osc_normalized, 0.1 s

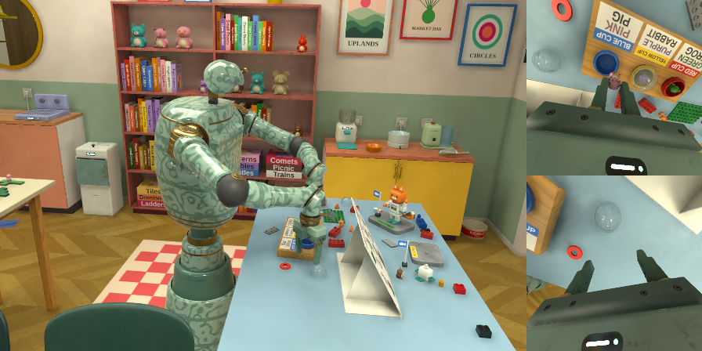R 491 -229 880, 0 0 -100, 81 -59 0, 77. L 464 -17 904, -1 1 -100, -22 98 1, 22. Base. Camera 683 -1468 1590, -26 91 -33, 96 28 2

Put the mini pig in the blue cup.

[0.000, 0.000, 0.000, 0.000, 0.000, 0.000, -0.40, -0.012, -0.034, -0.031, -0.003, -0.002, -0.026, 0.71, 0.000, 0.000, 0.000]
